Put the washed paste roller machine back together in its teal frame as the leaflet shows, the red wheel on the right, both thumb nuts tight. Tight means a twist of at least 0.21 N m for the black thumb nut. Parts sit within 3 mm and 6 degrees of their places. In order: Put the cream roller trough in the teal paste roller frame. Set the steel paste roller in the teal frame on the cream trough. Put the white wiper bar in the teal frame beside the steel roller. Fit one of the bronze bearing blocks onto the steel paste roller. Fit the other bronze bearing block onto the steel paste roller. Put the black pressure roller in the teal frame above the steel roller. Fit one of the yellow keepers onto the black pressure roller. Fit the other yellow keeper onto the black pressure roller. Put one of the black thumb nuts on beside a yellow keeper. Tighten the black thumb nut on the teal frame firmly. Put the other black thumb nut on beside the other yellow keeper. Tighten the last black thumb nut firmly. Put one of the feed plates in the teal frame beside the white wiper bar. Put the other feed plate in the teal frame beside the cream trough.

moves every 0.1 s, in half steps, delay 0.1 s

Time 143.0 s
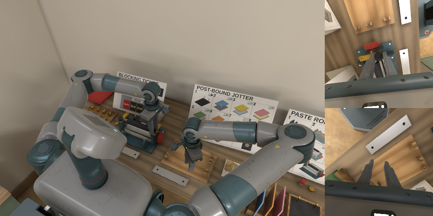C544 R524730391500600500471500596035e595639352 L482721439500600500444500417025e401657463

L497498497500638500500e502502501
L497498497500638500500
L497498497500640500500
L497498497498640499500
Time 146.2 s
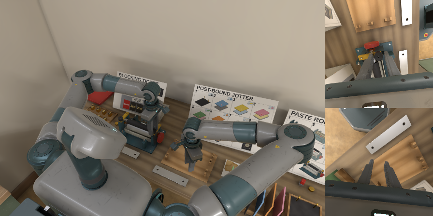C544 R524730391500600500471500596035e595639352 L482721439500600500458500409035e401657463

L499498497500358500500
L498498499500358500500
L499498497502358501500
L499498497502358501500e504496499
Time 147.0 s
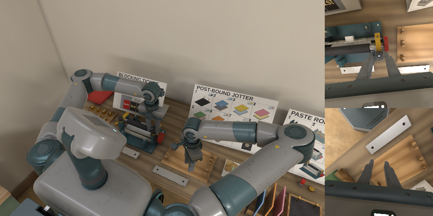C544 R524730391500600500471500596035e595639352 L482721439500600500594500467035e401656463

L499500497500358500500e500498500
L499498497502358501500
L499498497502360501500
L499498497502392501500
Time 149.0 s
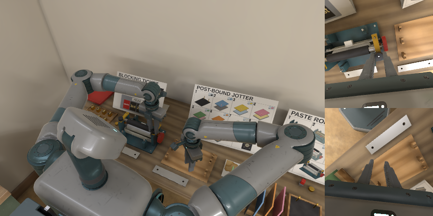C544 R524730391500600500471500596035e595639351 L482722439500600500578500437025e401657463

L497498497500640500500
L497498497500640500500
L497498497497640501500
L497498497497640501500e504502501
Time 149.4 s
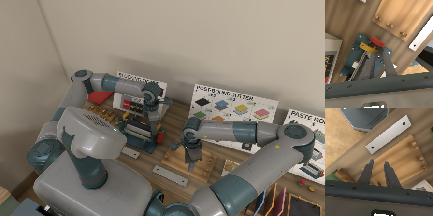C544 R524730391500600500471500596035e595639352 L482722439500600500508500400025e401657463

L497498497497640501500
L497498497498640499500
L497498497500640500500
L497498497498640499500e502502501
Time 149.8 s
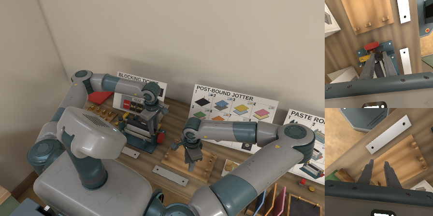C544 R524730391500600500471500596035e595639352 L482722439500600500432500426025e401657463

L497498497497640501500
L497498497499640502500
L497498497499640502500
L497498497499638502500
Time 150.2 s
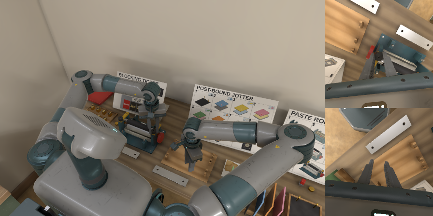C544 R524730391500600500471500596035e595639352 L482722439500600500400500499025e401657463

L497498497497638501500e502500501
L497498497499638502500
L497498497499640502500
L497498497500640500500
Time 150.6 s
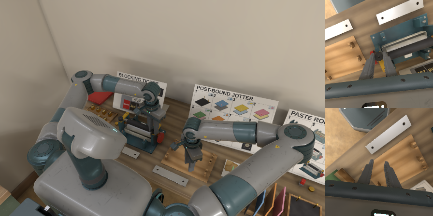C544 R524730391500600500471500596035e595639352 L482722439500600500431500572025e401658463

L497498497500640500500
L497498497499624502500
L497498497499584502500
hold
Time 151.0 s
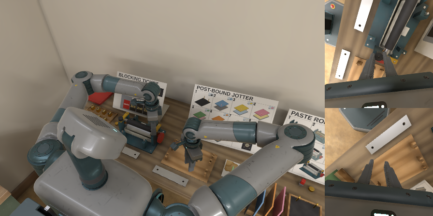C544 R524730391500600500471500596035e595639352 L482722439500600500501500600025e401659463

hold
hold
hold
L497498497500454500510e502492501
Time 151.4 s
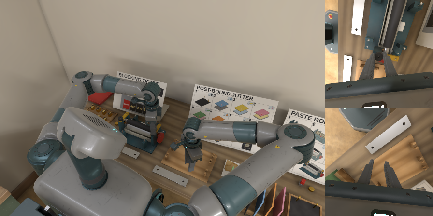C544 R524730391500600500471500596035e595639352 L482722439500600500512500599025e401659463

L497498497500408500500
L497498497500370500500
L498498499499360502500
L498498499499358502500
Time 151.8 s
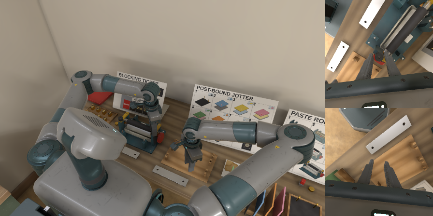C544 R524730391500600500471500596035e595639351 L482722438500600500461500592035e401658463

L500498500500358500500
L501498498502358501500e502498501
L499498497502358501500
L499498497500358500500
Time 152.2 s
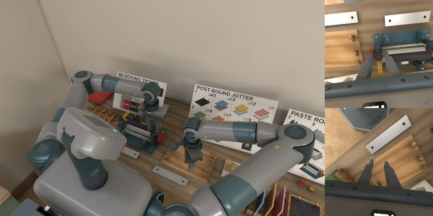C544 R524730391500600500471500596035e595639351 L482722439500600500406500533035e401658463

L499498497500358500500
L498498499500358500500e499500502
L498498499500358500500
L498498499502356501500
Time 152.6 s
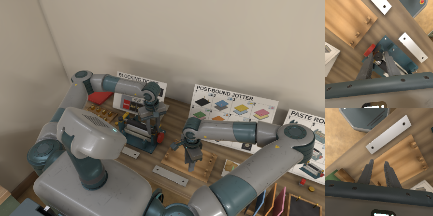C544 R524730391500600500471500596035e595639352 L482722439499600500412499452035e401658463

L499498497502356501500
L499498497502358501500e500494500
L501498498500358500500
L501498498500358500500
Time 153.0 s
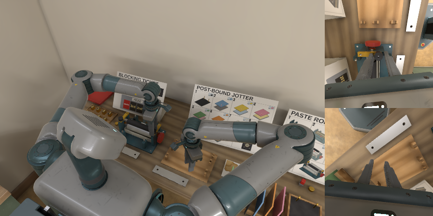C544 R524730391500600500471500596035e595639352 L482722439499600500477500403035e401657463

L499500497502358501500
L499500497502358501500
L499498497502358501500
L498498499502358501500e500494500
